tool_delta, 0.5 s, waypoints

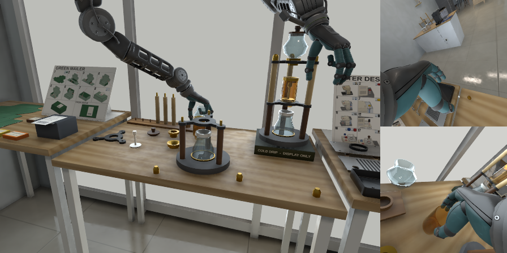R 46 308 1038, 3 100 0, 96 -3 29, 54, tips 15 11 124, 24 79 126, 7 79 125, -10 40 66. L 361 72 646, -1 100 0, -45 0 89, 69, tips 15 -5 125, 24 -89 126, 6 -89 125, -10 -40 66. Base. Camera 1146, 0 32 95, 100 -1 0

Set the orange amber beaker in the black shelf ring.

R498499473500500508482t501525496i499488498m499488497r500500495 L500500500500500498501t500500500i500500500m500499500r500501499 B500500500
